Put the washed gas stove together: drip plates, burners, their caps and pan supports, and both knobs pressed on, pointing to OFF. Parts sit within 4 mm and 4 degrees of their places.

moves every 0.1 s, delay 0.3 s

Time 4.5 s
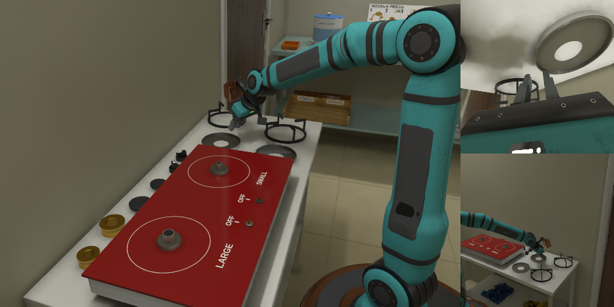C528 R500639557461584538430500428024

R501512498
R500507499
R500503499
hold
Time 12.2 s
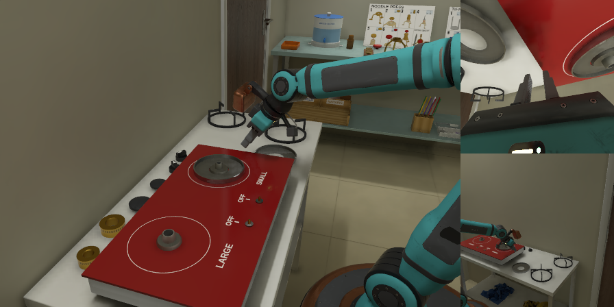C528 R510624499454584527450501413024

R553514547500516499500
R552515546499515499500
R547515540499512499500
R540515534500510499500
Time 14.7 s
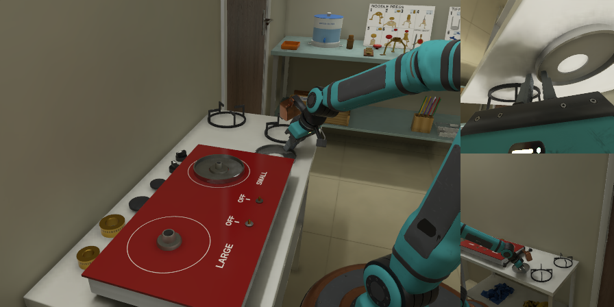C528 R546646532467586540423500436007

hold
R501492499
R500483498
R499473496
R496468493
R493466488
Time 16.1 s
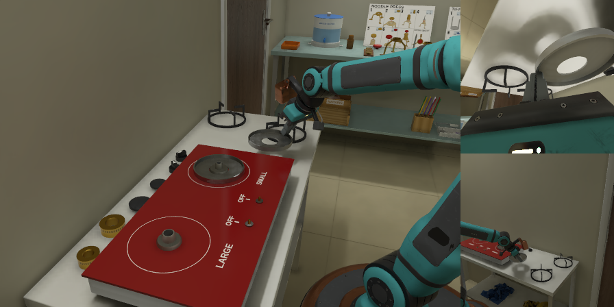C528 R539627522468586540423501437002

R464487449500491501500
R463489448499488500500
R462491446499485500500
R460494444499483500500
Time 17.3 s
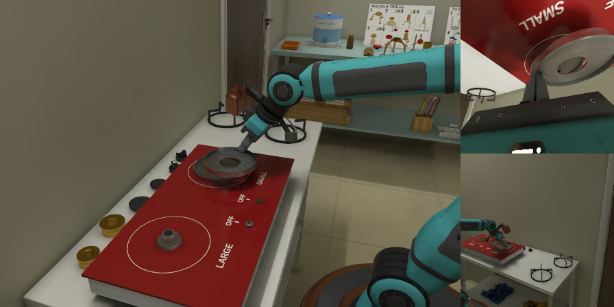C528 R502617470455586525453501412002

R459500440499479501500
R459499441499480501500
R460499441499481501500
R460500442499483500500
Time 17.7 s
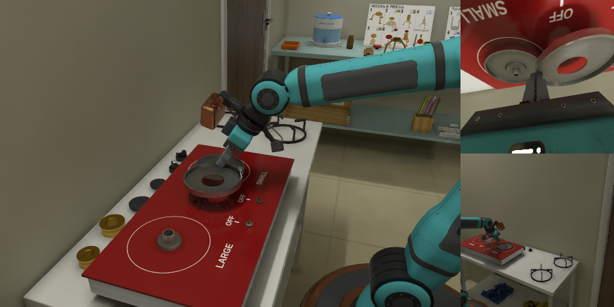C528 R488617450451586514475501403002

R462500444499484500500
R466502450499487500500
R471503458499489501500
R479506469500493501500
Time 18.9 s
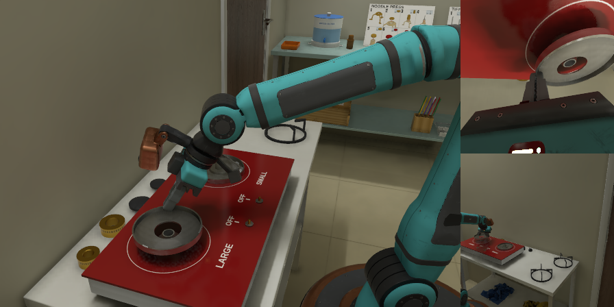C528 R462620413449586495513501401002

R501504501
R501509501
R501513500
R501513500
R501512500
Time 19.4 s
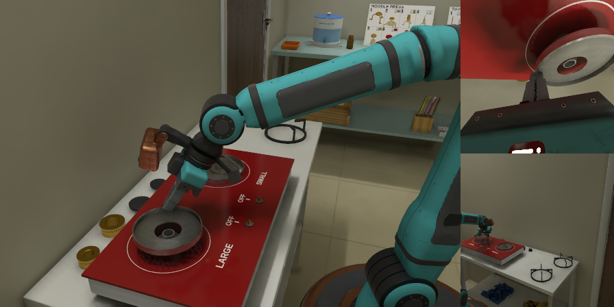C528 R462621413449586494513501401002

R501510500
R501508500
R501505500
hold
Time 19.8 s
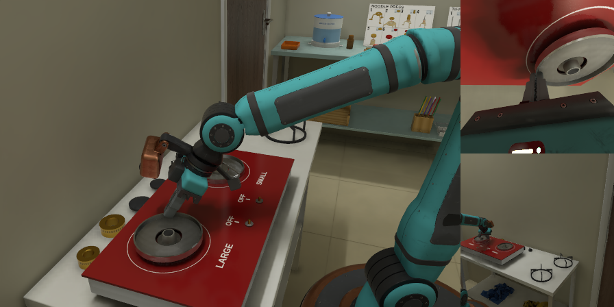C528 R462625413449586494513501401002

R501501500
hold
hold
R501499500
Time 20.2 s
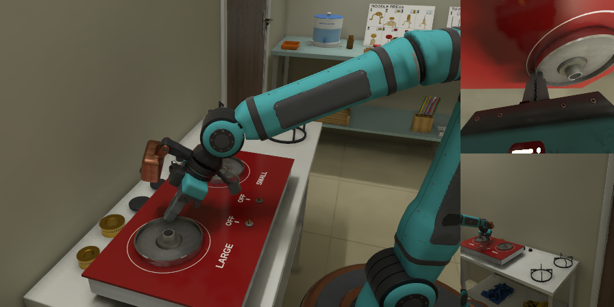C528 R462627413449586494513501401002

hold
hold
hold
R501499500500500500518
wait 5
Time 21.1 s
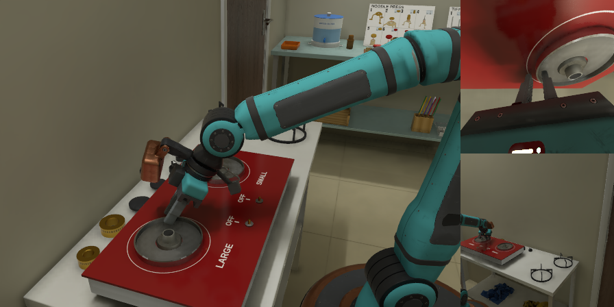C528 R462627413449586494513501401020

R501493500
R499486501500502500500
R493481503500507500500
R485482507500514499504
R473487513500524499500
R463492518500532498522
R458496521500539498500
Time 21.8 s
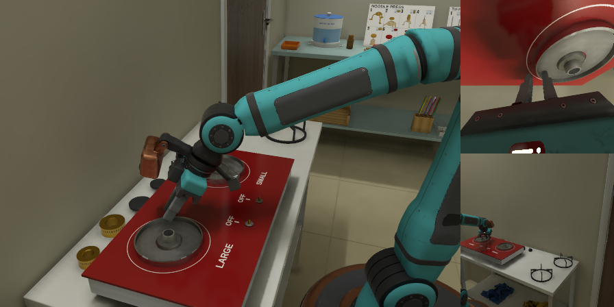C528 R462624413449586495511501401020

R457499522500542498518
R459501521499543498500
R462503519499542498514
R466506517499540499500
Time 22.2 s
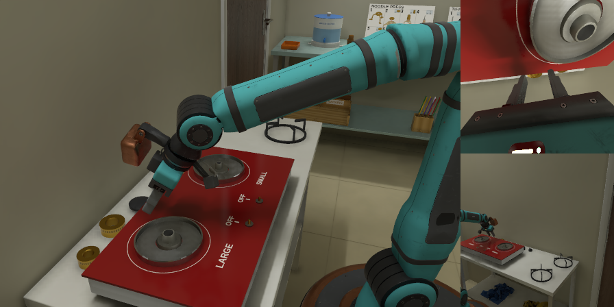C528 R451621418452587511478500402043

R469508516499537499503
R472511514499533499500
R476515512499529499500
R481521510499526500500
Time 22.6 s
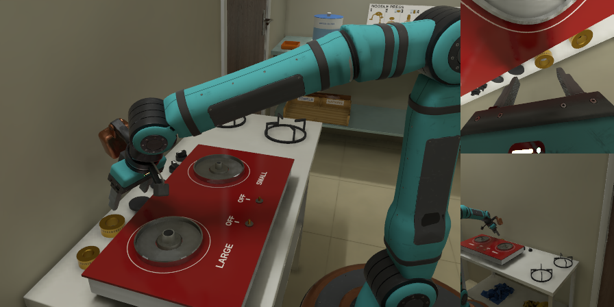C528 R437622425465589531434500425076

R486524508499524500500
R491524506499519500500
R496520503499514500500
R499513501500508500500
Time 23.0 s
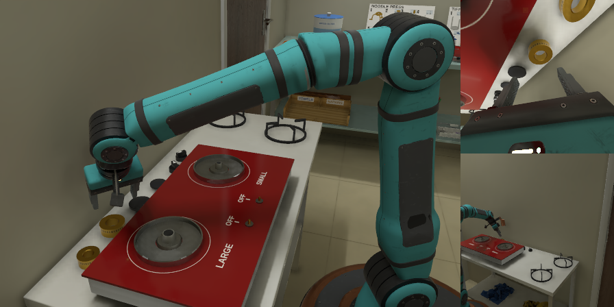C528 R428628429479589540412500453079

R501508500
hold
hold
hold
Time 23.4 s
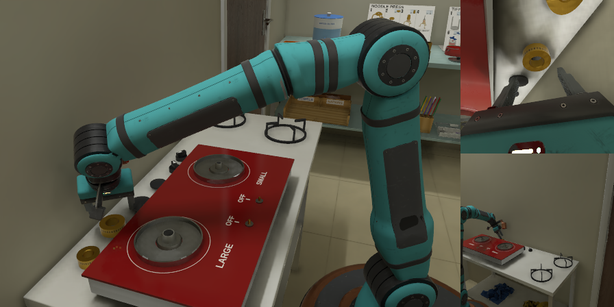C528 R425635430487590542404500471079

hold
R501504501
R501510501
R501516500
R501518500
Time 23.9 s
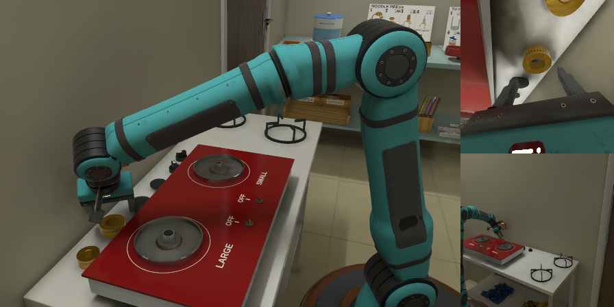C528 R426636430487590542404500472079

R501517500
R501514501
R501509500
R501505500
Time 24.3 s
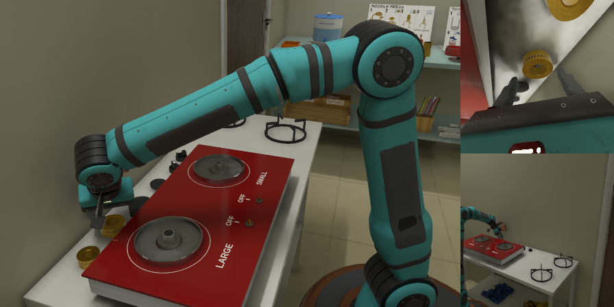C528 R425641430487590542404500471079

R501502500
hold
hold
R501499501500500500472
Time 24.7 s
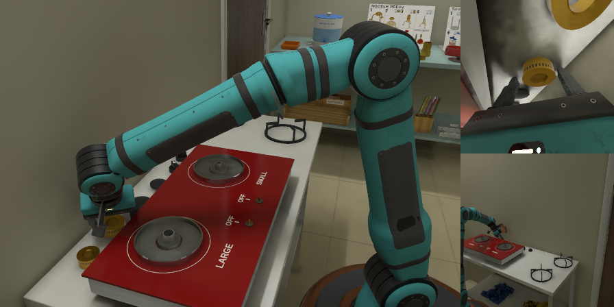C528 R426645430487590542404500472079

hold
hold
hold
hold
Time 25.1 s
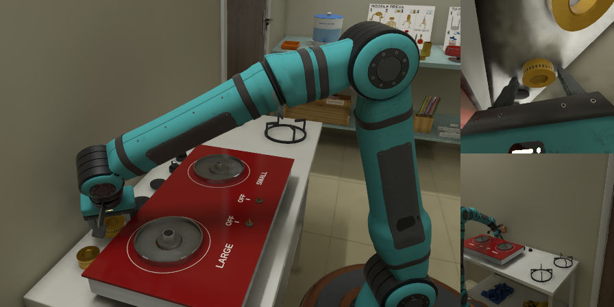C528 R426646430487590542404500471071

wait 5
R501490501500498500500
R501481500500495500500
R503469498500489500500
R506461495500483500500
R509458491500477500500
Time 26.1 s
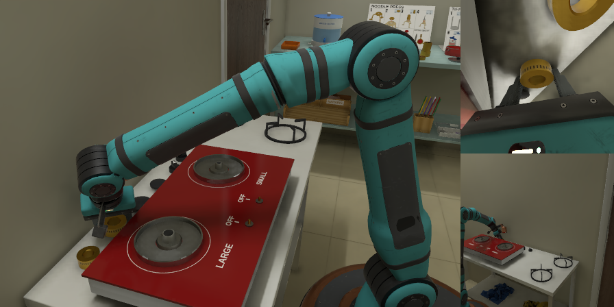C528 R426645430487590542404500471059

R514458487499474501500
R518464483499472501500
R523469479500471501500
R526475476500469500500
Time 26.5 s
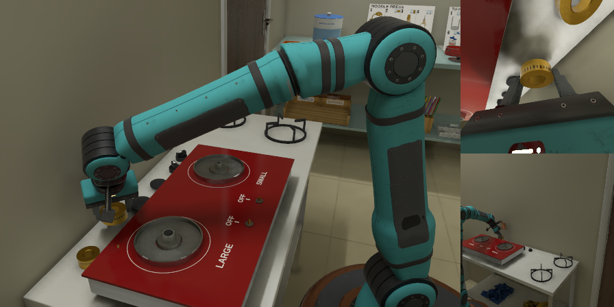C528 R427634429481590540411501455059

R530478473500468500500
R535483469500464500500
R540485464499461500500
R546488459499458500500
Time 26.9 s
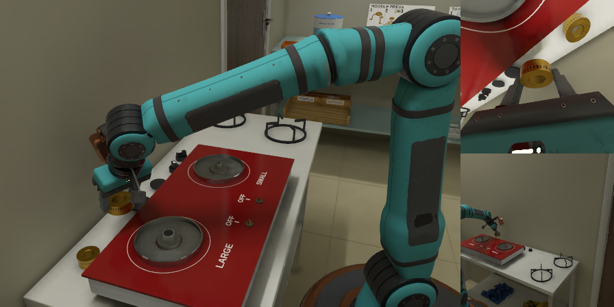C528 R433624422468590531431500428059

R549489457499458500500
R547492460500463500500
R541496466500470500500
R531500474499479500500
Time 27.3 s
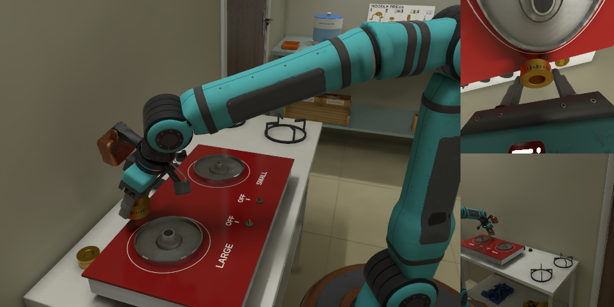C528 R446619411459590514468500405059

R521503482499486500500
R512505490
R506504496
R503502499
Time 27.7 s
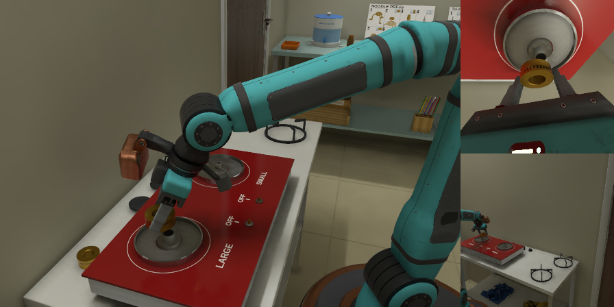C528 R460617398456590498506501400059

hold
hold
hold
R501503500500499500500
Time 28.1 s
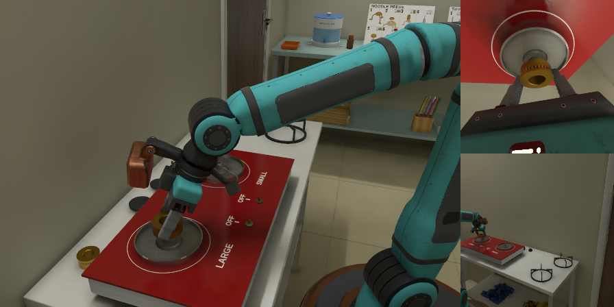C528 R463619396456590495512500401059

R501507500
R501511500
R501510500
R501509501
R501507501
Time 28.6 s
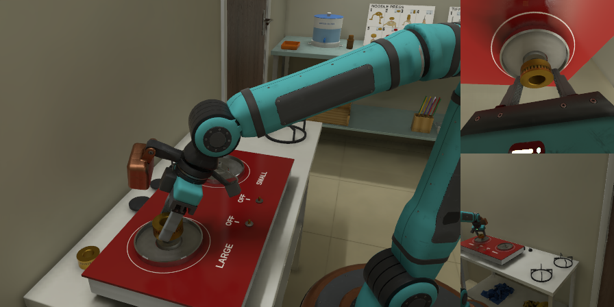C528 R463620396456590494513500401059

R501505501
R501503500
R501501500
R501500500
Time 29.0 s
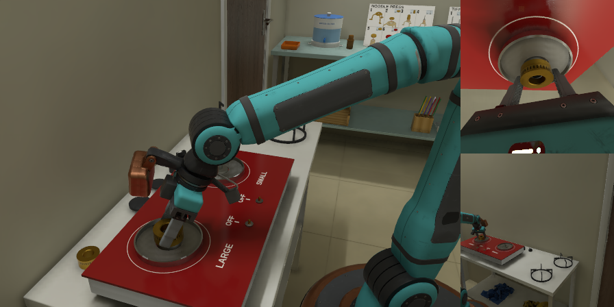C528 R463624396456590494513500401059

hold
hold
R501501500500500500515
hold
hold
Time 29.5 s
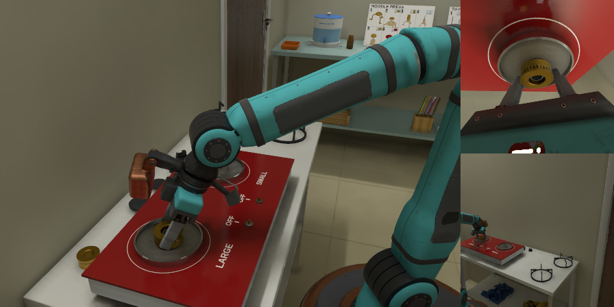C528 R463625396456590494513500401059

hold
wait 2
R501491500
R500484500
R499479501
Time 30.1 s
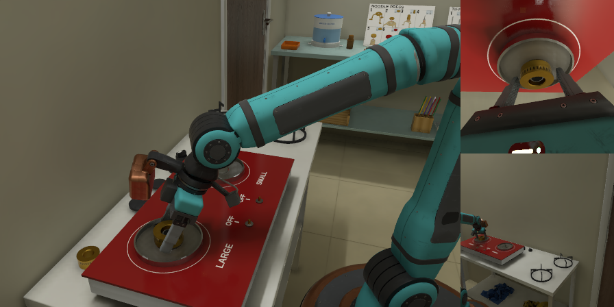C528 R463626396456590494513500401074

R495480501
R484485503
R472492504500499500500
R457498505500489501500
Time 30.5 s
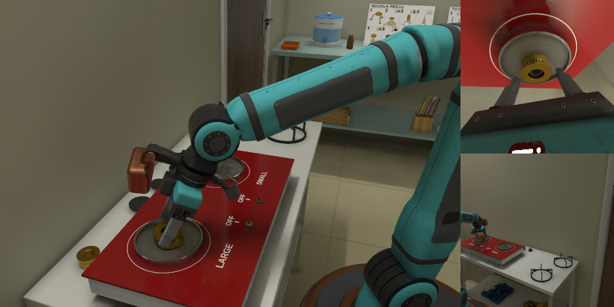C528 R463621396456590494513500401074

R449502505499477502496
R448503504499467504500
R451503504498462504494
R455504503498459505500
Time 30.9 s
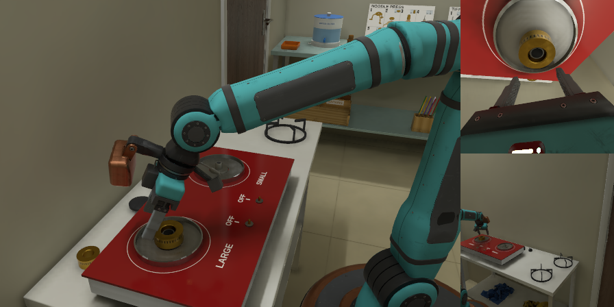C528 R452619397457590491519500402074

R458505503497458504500
R460507503496459504500
R463509502496461503500
R468512502496465503500
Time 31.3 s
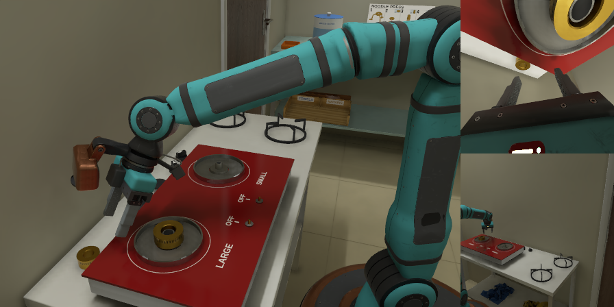C528 R436620398462588471560500420068

R473515502497470502500
R481520502497476502500
R489525501498482501500
R496525501499489501500
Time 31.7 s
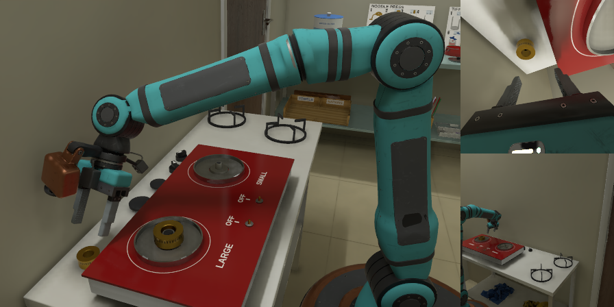C528 R423624399476585454588500453068

R500521500
R501513500500498500500
R501508500
hold
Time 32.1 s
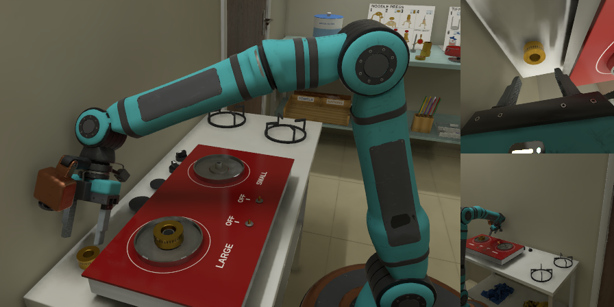C528 R419632399485584448596500472068

hold
R501499500
hold
hold
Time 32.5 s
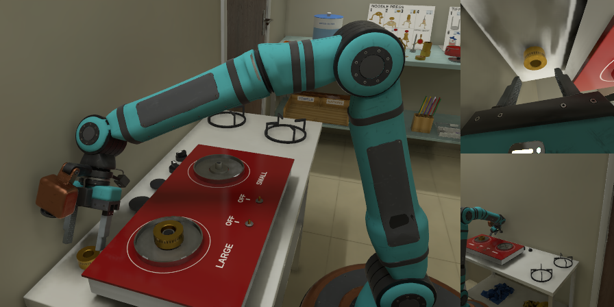C528 R419636399485584448596500473068

R501504500
R501510500
R501516500
R501518500
R502516500
R502513500
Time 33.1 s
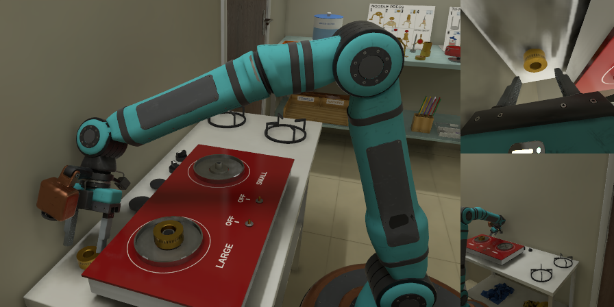C528 R419638399485584448596500473068

R501509500
R501505500
R501502500
hold
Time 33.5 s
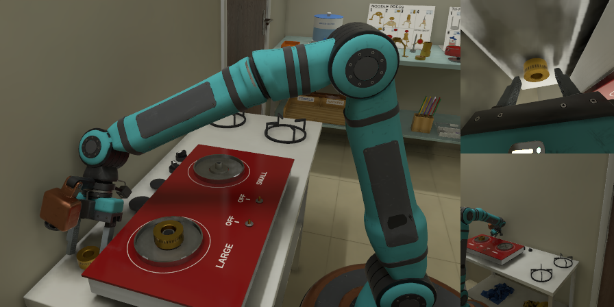C528 R419644399485584448596500473068

R501499501500500500470
hold
hold
hold
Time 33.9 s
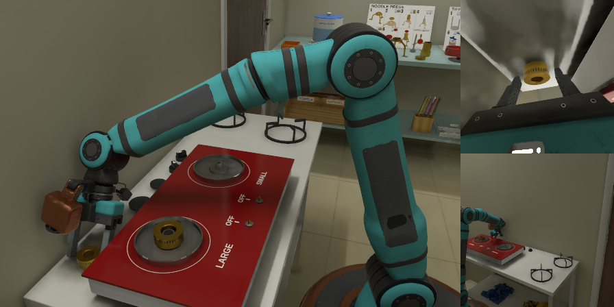C528 R419645399485584448596500473068

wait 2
R501491500
R501481500500501500500
R503470502500503500500
R505464505500506501500
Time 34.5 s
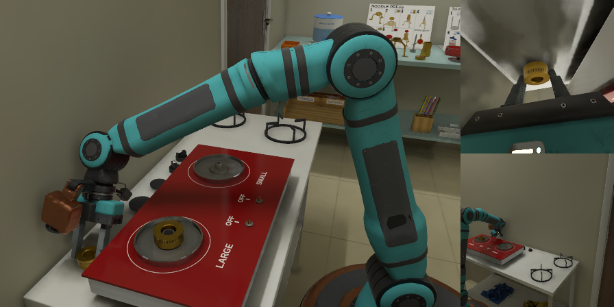C528 R419645399485584448596500473047

R511463511500509501500
R516466516500510500500
R523469522500512500500
R527473527500514500500
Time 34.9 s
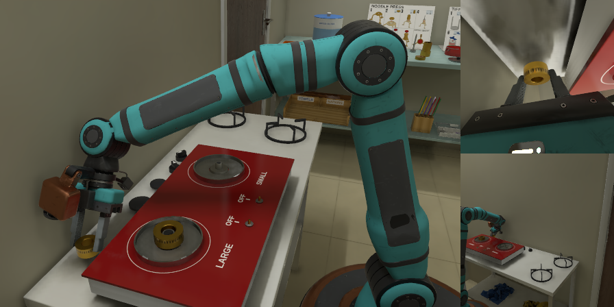C528 R420636400483584448595500469047

R533476533500517500500
R538478537500519500500
R544481542500522500500
R547484547500524500500
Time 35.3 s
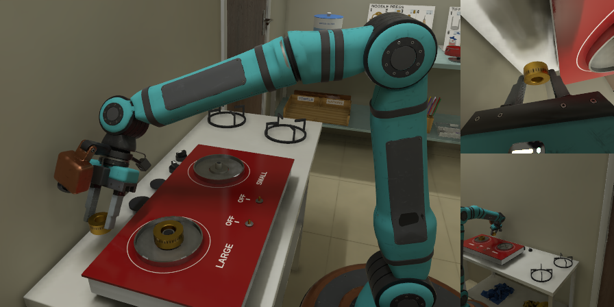C528 R427626408476584451589500455047

R550487550501526500500
R551490551501527500500
R552492551501527500500
R552493551501527500500
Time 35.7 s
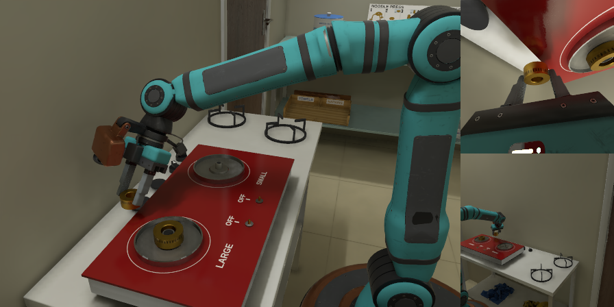C528 R442620422464584459575500434047

R552494551501527500500
R552494551501526500500
R553494551501524500500
R552494550501522499500
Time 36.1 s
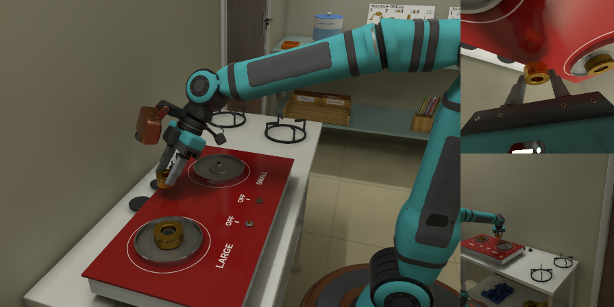C528 R459618440453584472550500414047

R547496545501519499500
R540499538501515499500
R530503529500510500500
R521505520500507500500
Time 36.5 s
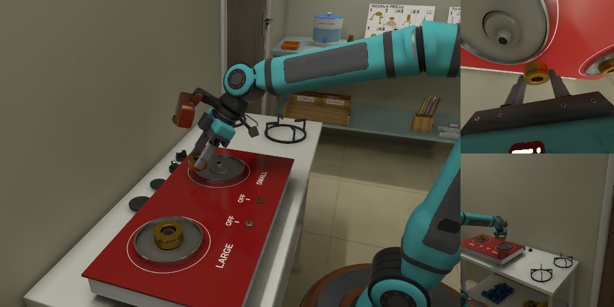C528 R476616457447584486525500403047

R512506511
R506505505
R502502501
hold
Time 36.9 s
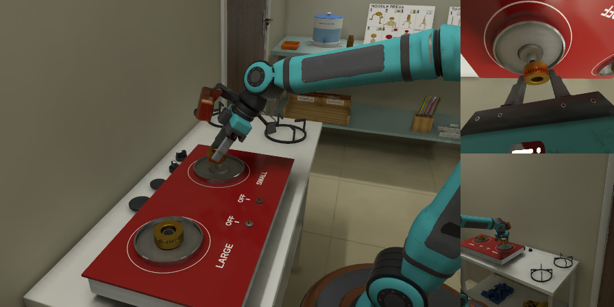C528 R486617466446584493513499401047

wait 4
R501499499
hold
hold
R501502499
R501507499
R501510499
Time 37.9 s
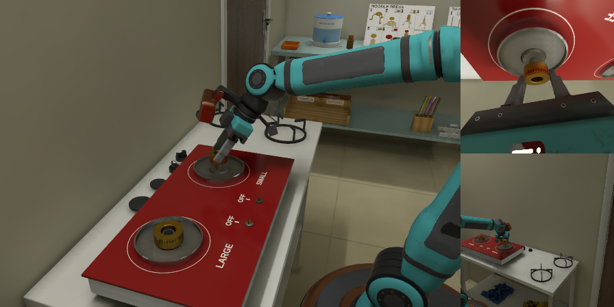C528 R487619467446584493512500401047

R501511500
R501509500
R501508500
R501506500
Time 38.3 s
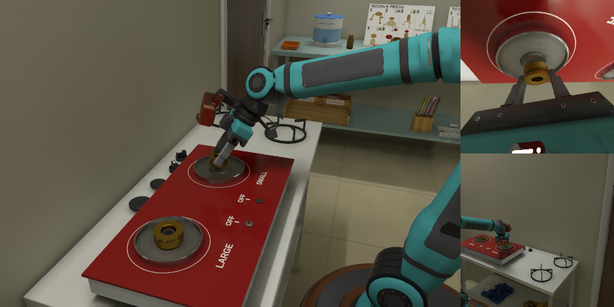C528 R487621467446584493512500401047

R501504500
hold
hold
R501500499500500500515
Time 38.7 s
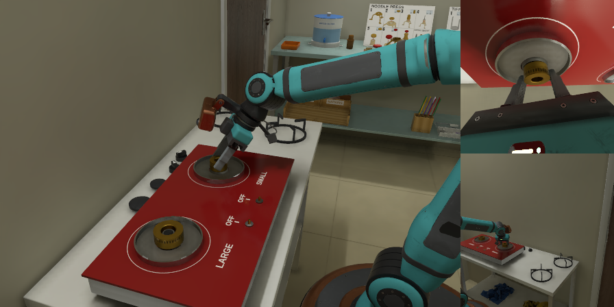C528 R487624467446584493512500401047

hold
hold
hold
hold
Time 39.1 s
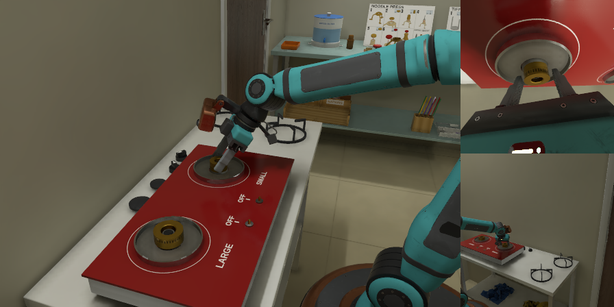C528 R487625467446584493512500401062

hold
R500491500
R500483500500501500500
R499475500500502500500
R495474498500505500500
R485479496500508499500
R474486493501512498503
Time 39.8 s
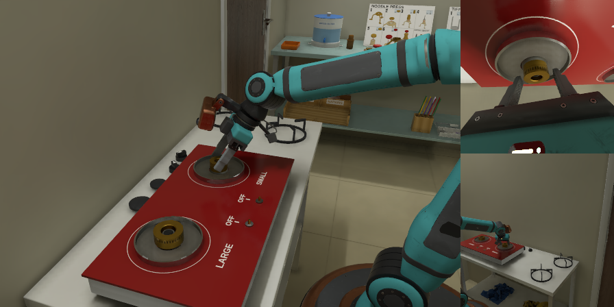C528 R487623467446584493512500401062

R463495490500516498500
R457501488500520498503
R455505487500522498500
R456507488500523497504
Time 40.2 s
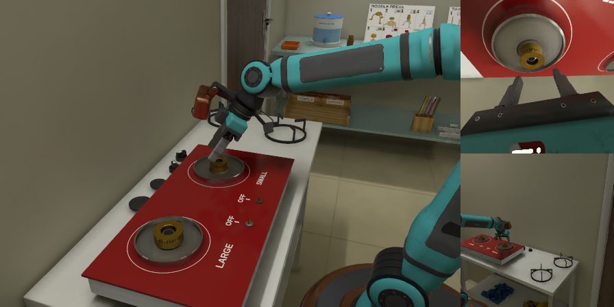C528 R482616466447585498503500400065

R458508488499523497500
R459509489499523498504
R461510489499523498500
R461511489499523498503
